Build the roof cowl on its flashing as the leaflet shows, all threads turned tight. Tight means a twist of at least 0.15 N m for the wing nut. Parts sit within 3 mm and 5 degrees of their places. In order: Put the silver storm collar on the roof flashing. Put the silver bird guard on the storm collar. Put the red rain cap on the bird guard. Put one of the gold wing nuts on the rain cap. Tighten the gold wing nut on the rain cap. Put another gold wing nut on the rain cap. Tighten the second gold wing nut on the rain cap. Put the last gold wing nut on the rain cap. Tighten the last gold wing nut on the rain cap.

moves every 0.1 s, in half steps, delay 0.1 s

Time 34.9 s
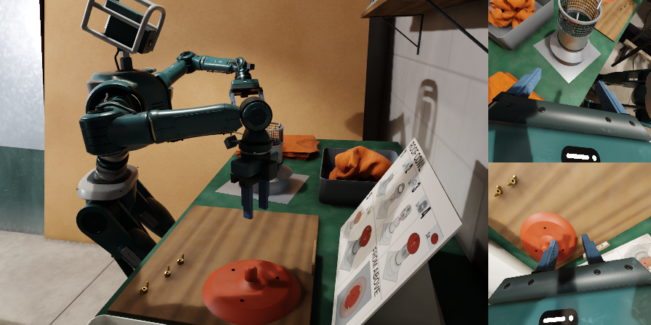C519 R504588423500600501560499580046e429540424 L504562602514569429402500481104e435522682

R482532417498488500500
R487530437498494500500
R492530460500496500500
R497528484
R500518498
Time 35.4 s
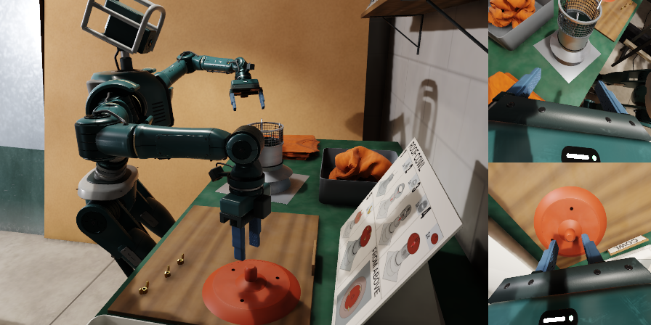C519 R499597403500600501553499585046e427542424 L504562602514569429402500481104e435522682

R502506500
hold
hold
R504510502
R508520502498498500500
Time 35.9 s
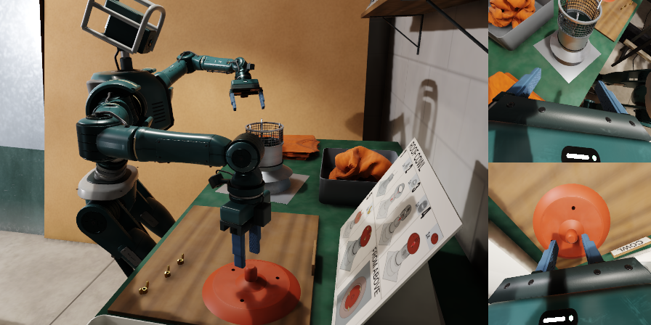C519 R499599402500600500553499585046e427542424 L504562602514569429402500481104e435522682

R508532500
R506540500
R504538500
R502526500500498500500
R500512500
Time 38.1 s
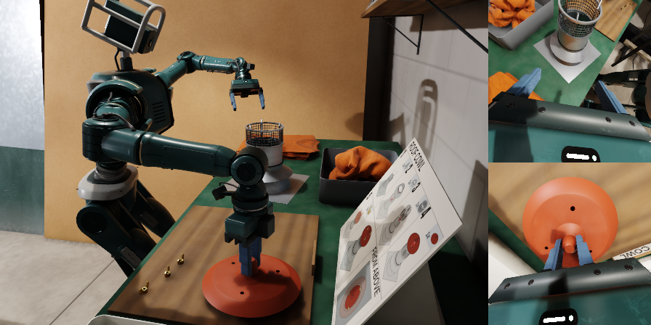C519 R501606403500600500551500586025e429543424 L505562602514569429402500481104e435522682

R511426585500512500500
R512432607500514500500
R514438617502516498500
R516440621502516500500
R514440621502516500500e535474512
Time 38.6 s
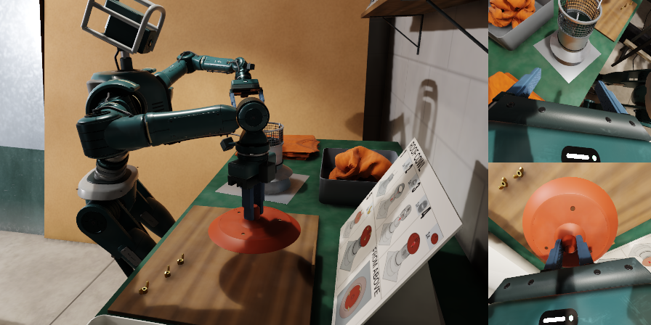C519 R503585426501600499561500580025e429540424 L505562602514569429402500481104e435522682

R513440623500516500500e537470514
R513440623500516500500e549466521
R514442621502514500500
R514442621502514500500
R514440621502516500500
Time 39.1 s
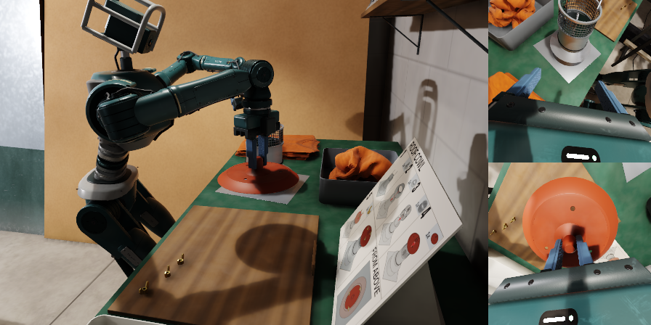C519 R507568459500600499572501570025e441532429 L505562602514569429402500481104e435522682

R514440621502516498500e562454547
R513444623500516498500e561450555
R514450621500516500500e561450563
R513458625502516500500e560454571
R513470627502516500500e558462577
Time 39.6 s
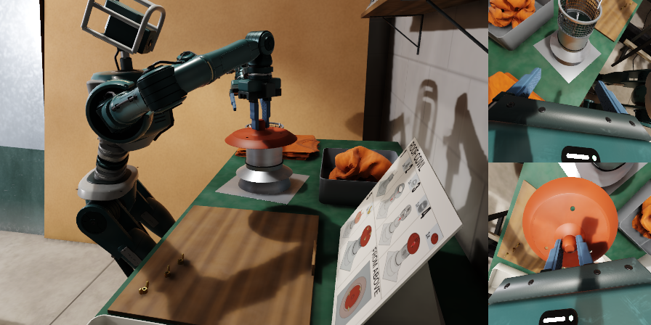C519 R510553492500600499582501558025e458520443 L505562602514569429402500481104e435522682

R515482631500516498500e558468585
R515494629500516498500e551472589
R513498623502516500500e543478590
R510500611502516500500e535484586
R509504589500514498500e526490572
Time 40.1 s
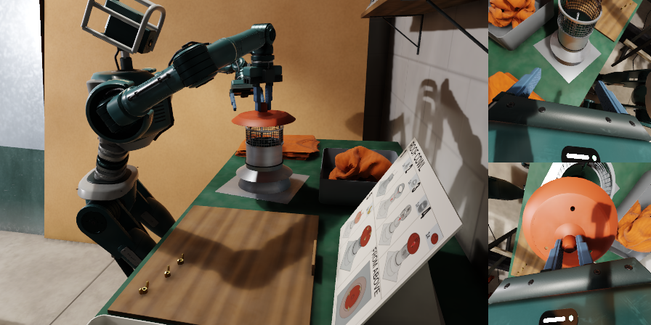C519 R513549524500600500589500545025e473511467 L505562602514569429402500481104e435522682

R508508567500510498500e517496553
R506516544e512502535
R504522530502502500500
R501524516
R500522504
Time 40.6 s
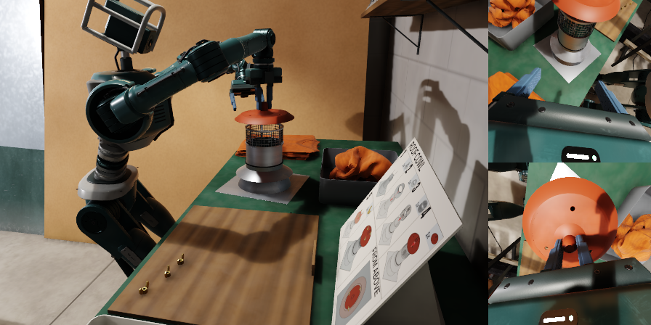C519 R515553545500600500593500537025e478510481 L505562602514569429402500481104e435522682

R500512498
hold
hold
hold
R498502500500498500500
R498506498
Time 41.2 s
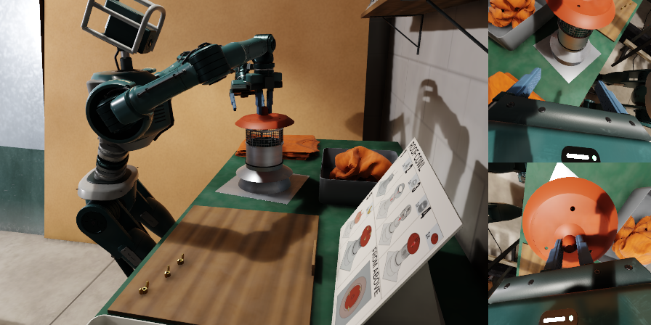C519 R515556545500600500593500536025e479512481 L505562602514569429402500481104e435522682

R498508498500498500500
R498508500
R500508500
R500508500
R500508500
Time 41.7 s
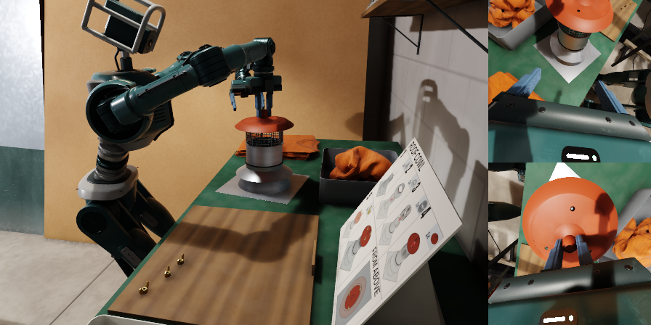C519 R515559545500600500593500538025e479513480 L505562602514569429402500481104e435522682

R500508500
R500508498
R500494500
hold
hold
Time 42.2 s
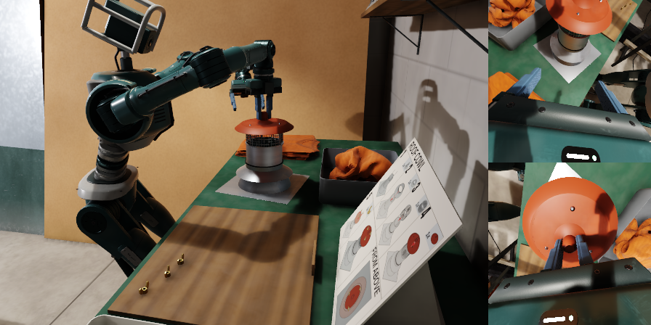C519 R515560545500600500593500538025e479514480 L505562602514569429402500481104e435522682

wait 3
R500500498
R500502498
R500504500
R500504500
R500504500
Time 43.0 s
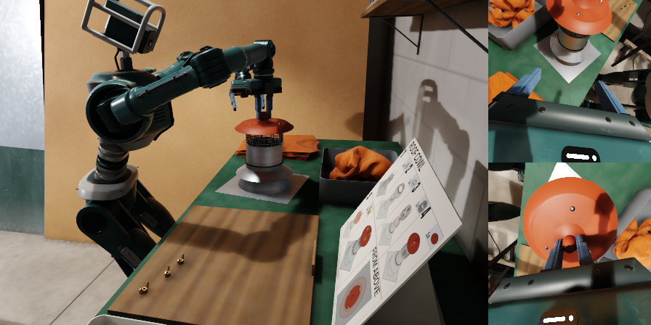C519 R515560545500600500593500538025e479514479 L505562602514569429402500481104e435522682

R500504500
R500504500
R500504500
R500504500
R500504500
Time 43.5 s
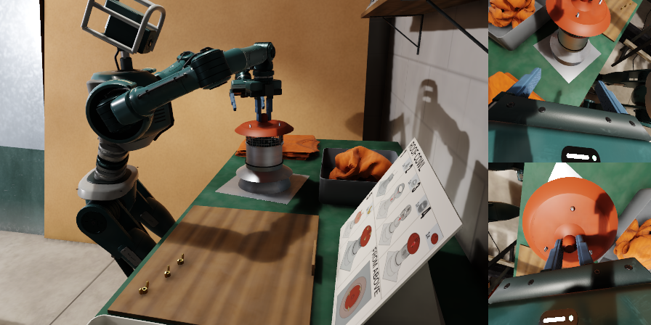C519 R515562545500600500593500538025e480515479 L505562602514569429402500481104e435522682

R500504500
R500504500
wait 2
R500504500
hold
R498504500
R500504502
R502502502
R502502500
R502504498
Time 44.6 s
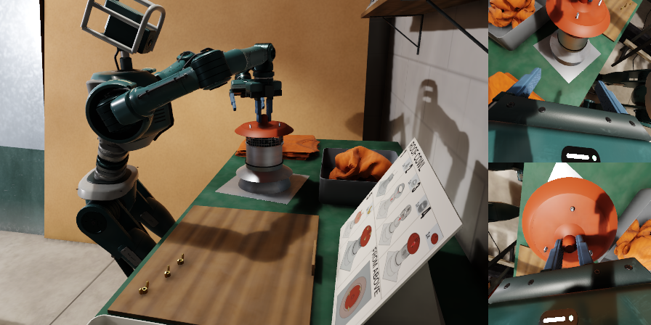C519 R515562545500600500593500538025e480515479 L504562602514569429402500481104e435522682

hold
R500502496
hold
R500504498
R498504498
R498504500
R498502502
hold
R500504504
R500502506
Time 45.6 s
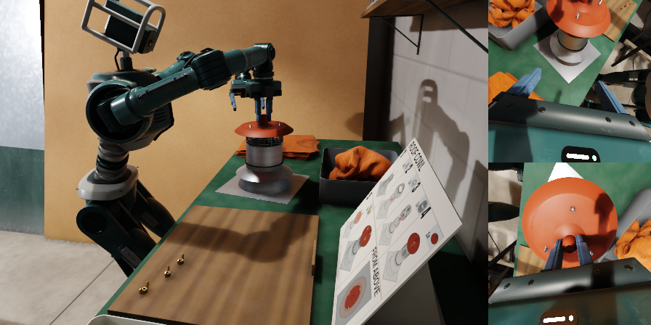C519 R515562545500600500593500538025e480515479 L504562602514569429402500481104e435522682

R502502504
R504502504
R506502504
R506502502
R508502500
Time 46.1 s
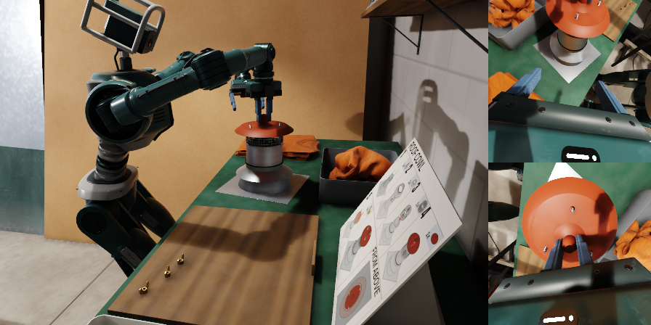C519 R515562545500600500592500538025e480515480 L504562602514569429402501481104e435522682

hold
R508504498
R508504496
R506504494
R504502494
R502504494
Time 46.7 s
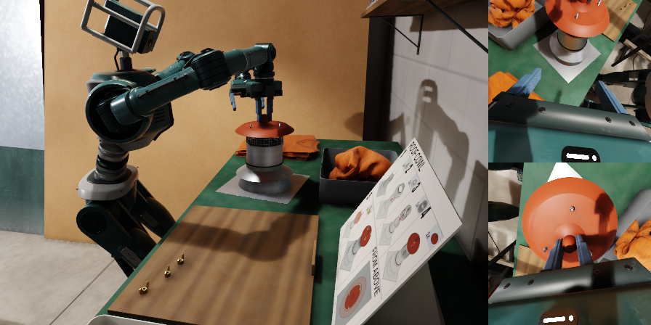C519 R516562545500600500592500538025e480515480 L504562602514569429402501481104e435522683

R500502496
R498502498
hold
R498502500
hold
R500502498
R498502498
R496502498
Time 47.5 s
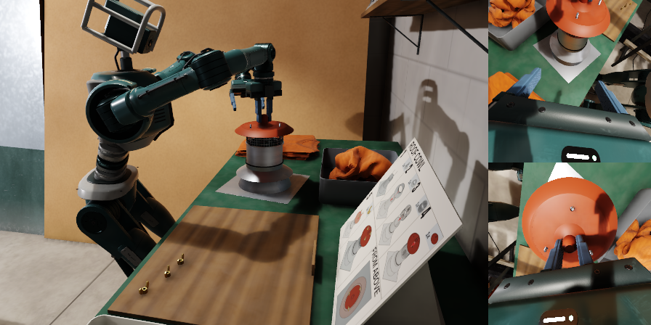C519 R515562545500600500593500538025e480515479 L504562602514569429402500481104e435522682

hold
R494502498
R492502498
R492502500
hold
R494502502498498500500
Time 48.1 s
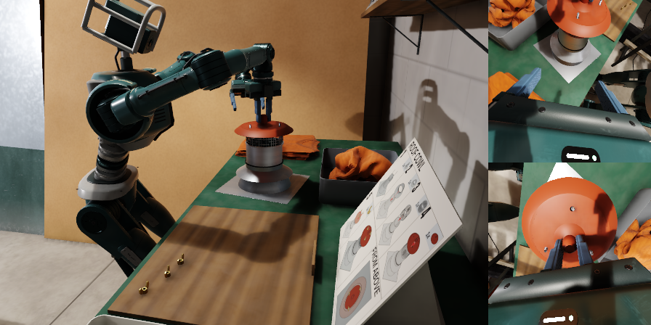C519 R515562545500600501593500538025e480515479 L505562602514569429402500481104e435522682

R498504502
R498502504
R501500510
R501498512
R500496508
R502496508
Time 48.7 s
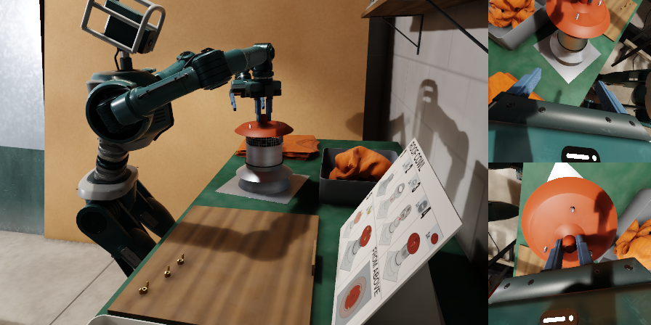C519 R515562546500600499592500538025e480515480 L505562602514569429402500481104e435522682

R504498508
R504500508
R502502506
R504502504
R506502502
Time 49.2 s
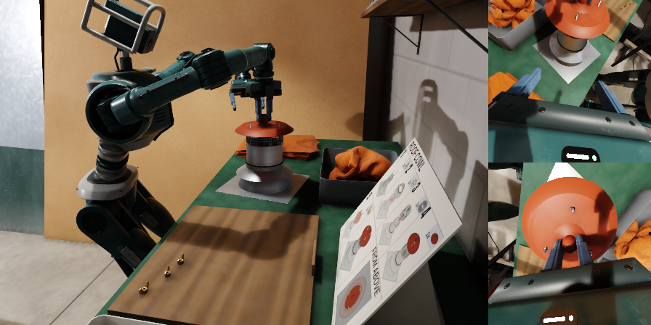C519 R515562546500600499592500538025e480515481 L504562602514569429402501481104e435522682

hold
R508502500
R506502498
R508502496
R506502494
R506502492
R505502490
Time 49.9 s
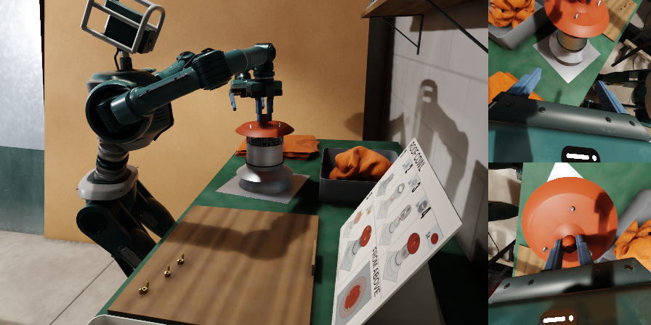C519 R516562546500600500592500539025e480515480 L504562602514569429402501481104e435522683

R505502488
R503504490
R500504494
R500502496500502500500
R500502498
R500502500
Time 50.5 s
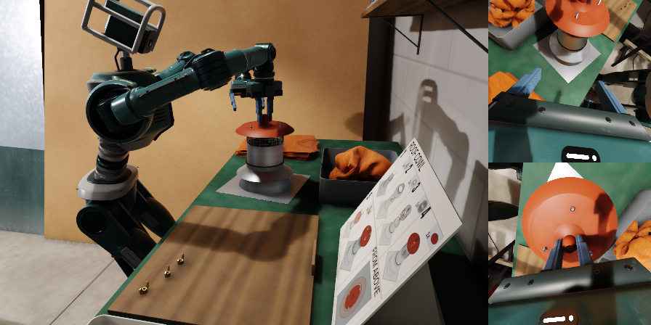C519 R516562545500600500592500539025e480515479 L505562602514569429402500481104e435522683

R500502502500500500500
R502502502500496500500
hold
R500502502500496500500
R500502500
R498502498
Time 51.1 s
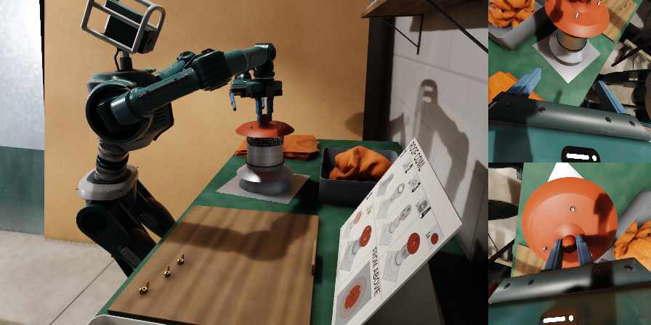C519 R516562545500600500592500540025e480516480 L504562602514569429402500481104e435522682

R496502498
R496502498
R494502498
R492502498
R490502497
R490500499
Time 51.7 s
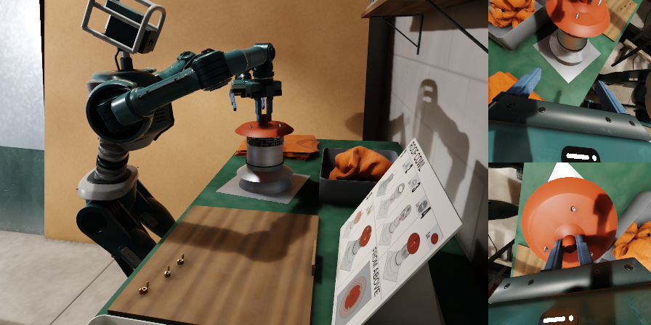C519 R515563545500600501591500540025e480515479 L505562602514569429402500481104e435522683

R500498500500500500500
hold
hold
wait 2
R500500500500500500517
hold
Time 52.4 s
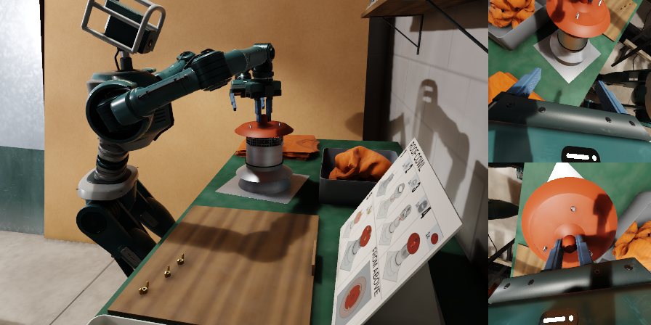C519 R515563545500600500591500541025e480516479 L505562602514569429402500481104e435522682

hold
hold
hold
R500490500
R500478500
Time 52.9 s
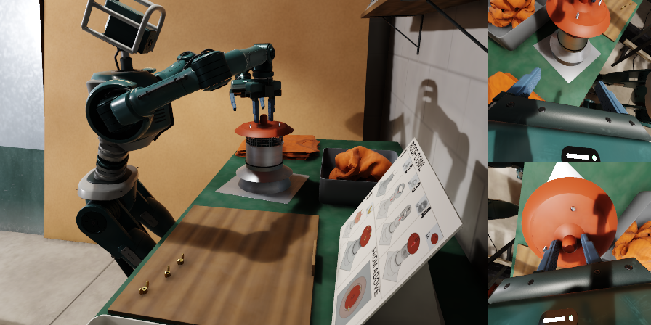C519 R515562545500600500591500540042e480516479 L504562602514569429402500481104e435522682

R496458494
R491442483500502500500
R477456451500508500500
R461484412500512500500
R450510387500516500500
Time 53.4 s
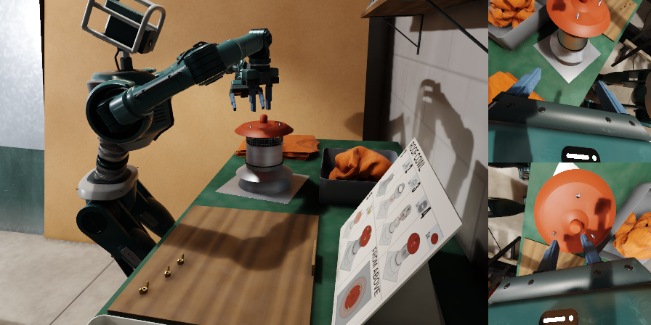C519 R511552537501600500593499537042e477511475 L504562602514569429402500481104e435522682

R446526383500518502500e440520389
R446538385500516502500e434528394
R446544387500516502500e427540400
R448552387498516502500e421548408
R450556391498516502500
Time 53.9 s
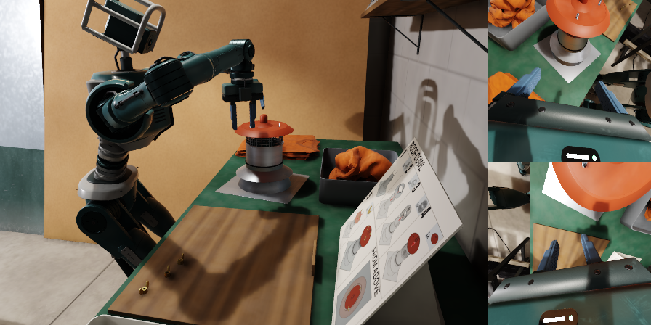C519 R498559508501600501597499523042e460518445 L504562602514569429402500481104e435522683

R448558391500516502500
R448556391500516502500
R448558391498516502500
R450558393498514502500
R450558391498514500500
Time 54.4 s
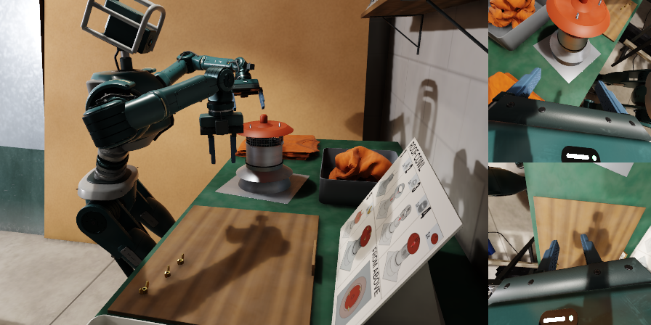C519 R483577475500600501600500507042e432536425 L504562602514569429402500481104e435522683

R448558391498516500500
R448556391498516502500e392554500
R450556393498514502500
R453556397500514500500
R455552403498516500500
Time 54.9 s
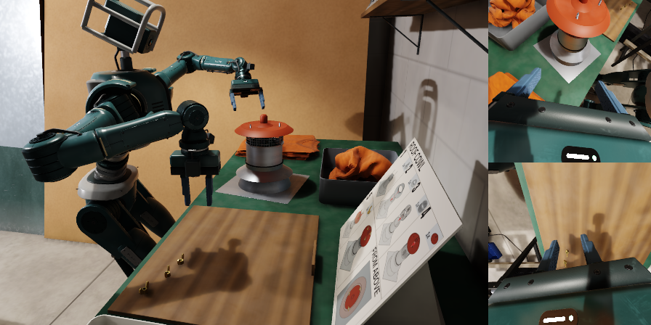C519 R469593445500600501600500492042e401551423 L505562602514569429402500481104e435522683

R462546420498514502500e443520515
R471540438498510500500e463518514
R480540455498506500500e473512511
R486540469
R491536483
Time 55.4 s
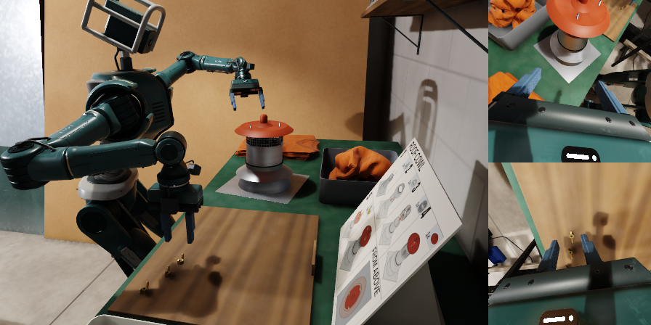C519 R460605427500600500598500483042e386557427 L504562602514569429402500481104e435522682

R498528496
R500516498500500500500
R500506500
hold
hold
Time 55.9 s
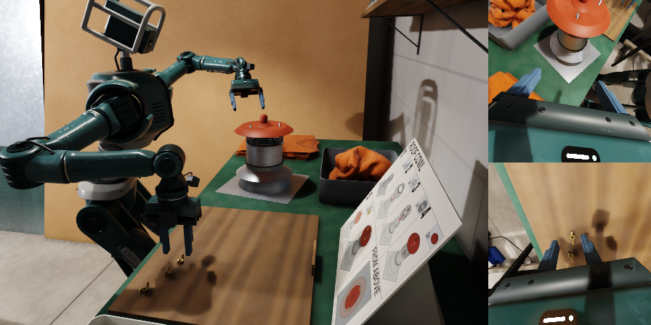C519 R460610426500600500598500483042e385556427 L504562602514569429402500481104e435522682

R500500500500500500495
R504502498500504500500
R506506498500510500495
R506508498500514500500
R506508498500514500490
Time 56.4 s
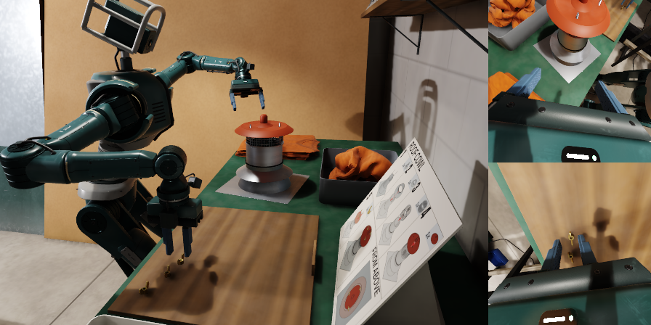C519 R461611426500600500597500478032e385556427 L505562602514569429402500481104e435522682

R504508498
R502510500500502500500
R500510500e504504500
R500510500e500510502
R500512500e502502500
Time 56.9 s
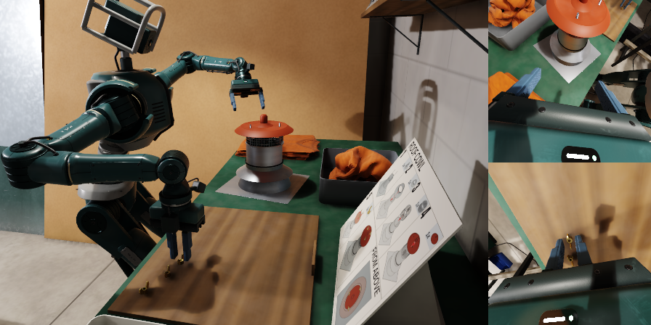C519 R461614426500600500596500473022e386556427 L504562602514569429402500481104e435522682

R500512500e500498500
R500510500e500502500
R500510500
R500510500
R500510500
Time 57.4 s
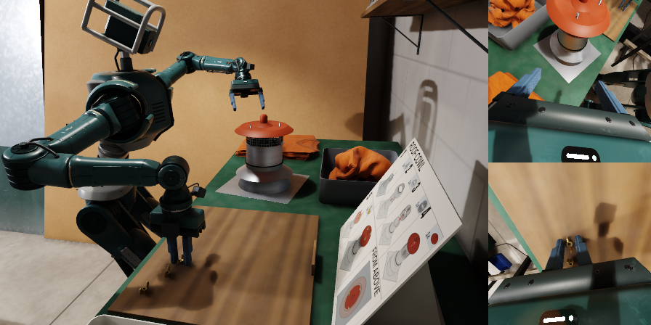C519 R461617426500600500596500473022e386557427 L504562602514569429402500481104e435522682

R500500500
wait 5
R500500500500500500478
hold
hold
hold
hold
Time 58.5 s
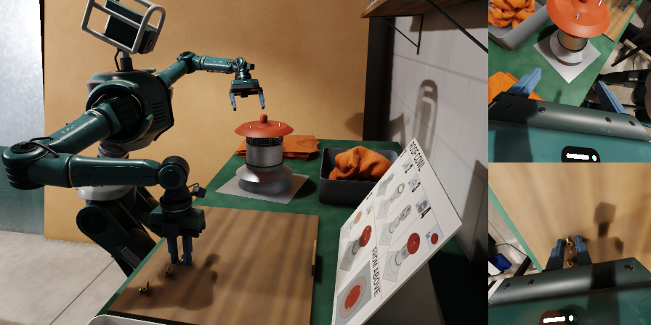C519 R461617426500600500596500473022e386556427 L504562602514569429402500481104e435522682

hold
hold
hold
hold
hold
R500488500
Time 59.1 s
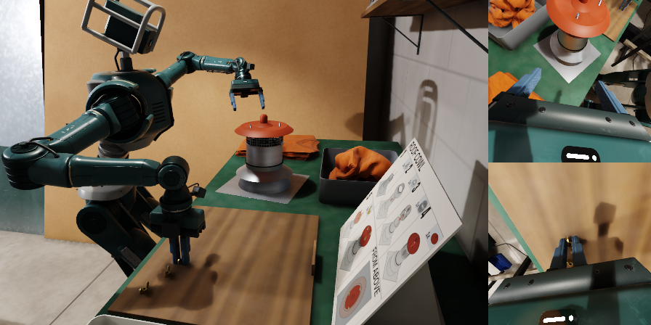C519 R461617426500600500596500473012e386556427 L504562602514569429402500481104e435522682

R502476502
R507460518
R516446539
R528440568e537492488
R539440592e555488483
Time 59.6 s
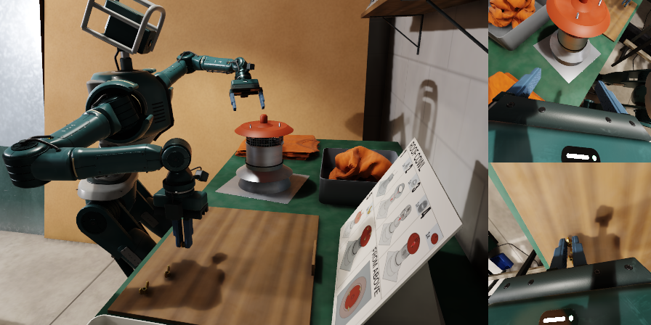C519 R464607432500600500596500473012e388555426 L504562602514569429402500481104e435522682

R543440602e573478482
R544438607e585468483
R544438611
R544440611
R546440611
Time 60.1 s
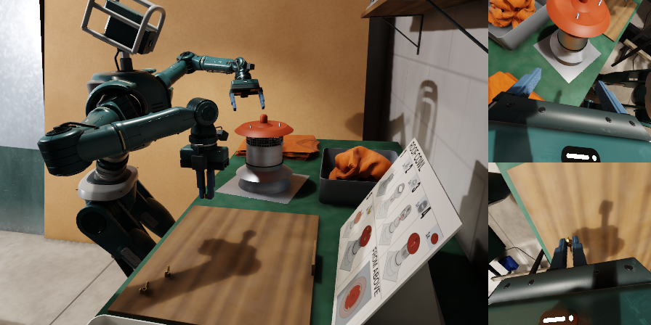C519 R474591458500600499596500473012e410548422 L504562602514569429402500481104e435522682

R546438611502500498500
R546438613e612432534
R546440611e608426548
R546440609e601430559
R546440611e594434571
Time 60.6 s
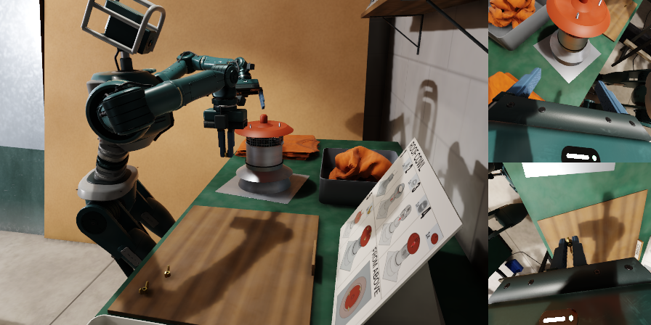C519 R486574488500600499596500473012e441530430 L505562602514569429402501481104e435522682

R544442611
R544444613
R546450613
R548458617e563456603
R548470617
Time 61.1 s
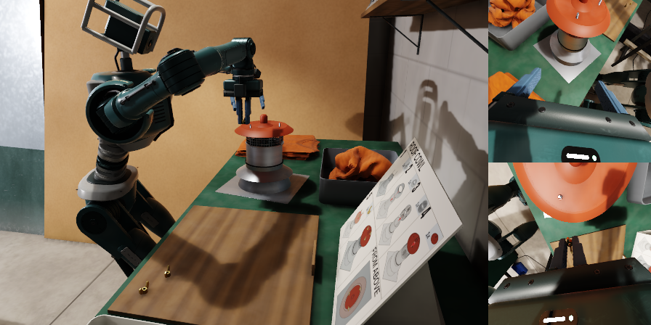C519 R500557523499600499596501473012e465514453 L504562602514569429402500481104e435522682

R548478617
R544492609
R539504592
R530512570
R521516549
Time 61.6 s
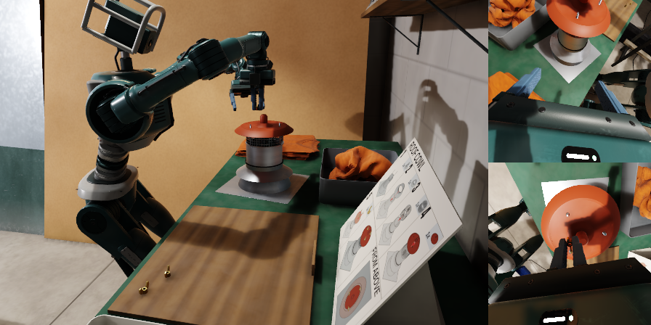C519 R511554552499600499596501473012e478509483 L505562602514569429402500481104e435522682

R513520525
R506522506
R502514500
hold
hold
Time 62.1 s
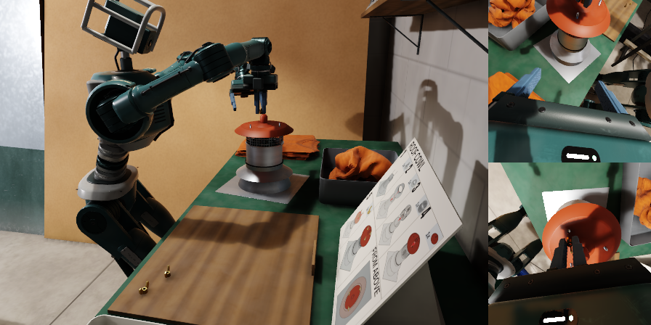C519 R513558557499600500596500473012e480511490 L504562602514569429402500481104e435522682

R500502500
R502504502
R504508504
R504508506
R502508508
R502508506
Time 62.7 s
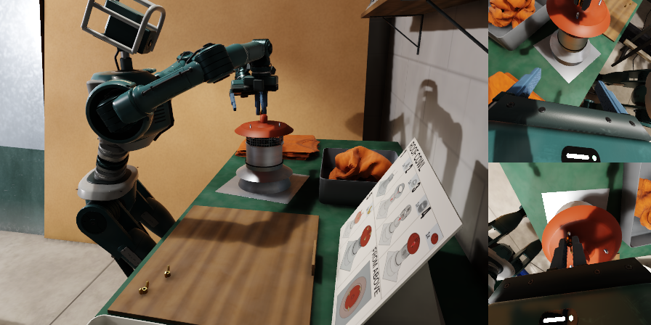C519 R514559558499600500596501473012e481512491 L504562602514569429402500481104e435522682

R504508504
R504508504
R500508502
R500506500
R500504498
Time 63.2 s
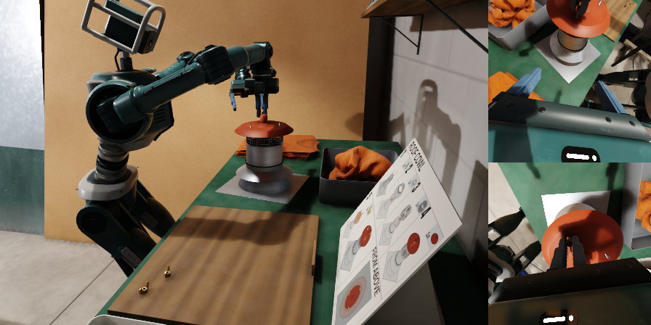C519 R514562559499600500596500473012e482513492 L505562602514569429402500481104e435522682

R500504500
R500504500
R500504500
R500504500
R500506500
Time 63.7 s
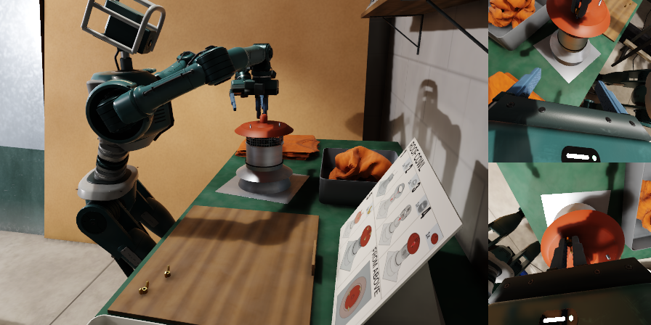C519 R514563559499600500596500473012e482514492 L504562602514569429402500481104e435522682

R500508500e498498498
R500508500e498498498
R500508500e500502498
R500510500e500502498
R500500500
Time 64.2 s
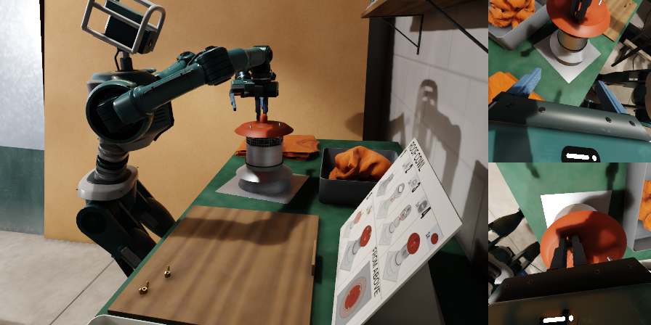C519 R514565559499600500596500473012e482514492 L504562602514569429402500481104e435522682

hold
hold
hold
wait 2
R500500498500508500500
R500500498500540500500
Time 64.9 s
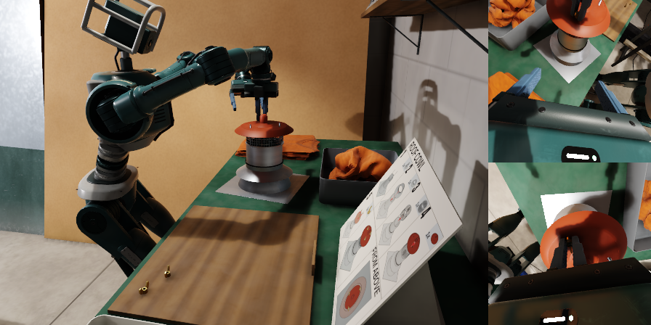C519 R514565559499600500596500472012e482514492 L504562602514569429402500481104e435522682

R500500498500574498500
R500500498500588498500
R500500498500584500500
R500500500500552500500
R500500500500518500512
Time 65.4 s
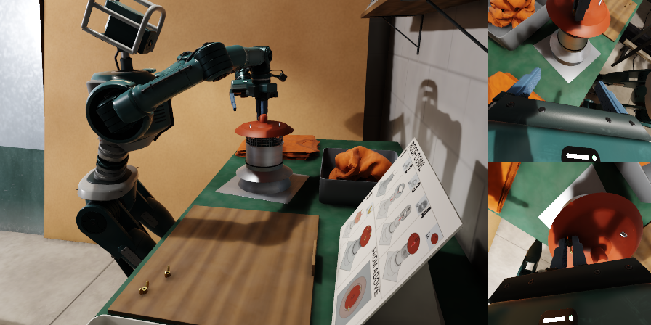C519 R514565559500600500559500419012e481511492 L504562602514569429402500481104e435522682

hold
hold
hold
R500498500500500500518
R500492500
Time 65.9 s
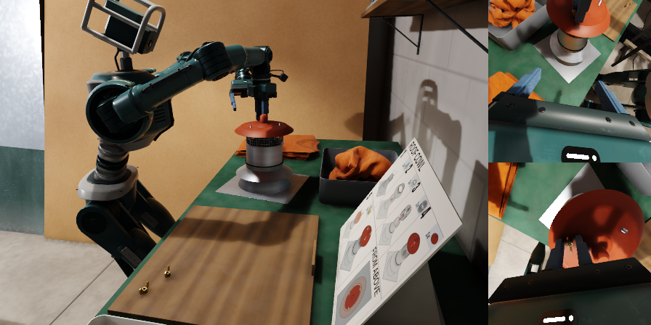C519 R514565559500600500556500417028e480511492 L504562602514569429402500481104e435522682

R498486500
R492490504
R486496507
hold
hold
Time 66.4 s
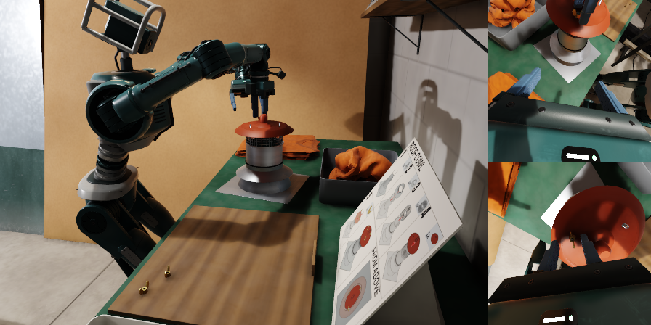C519 R512563560500600500556500417042e480509492 L504562602514569429402500481104e435522682

hold
R480500501498498500500
R462500502
R465500512
R479500523
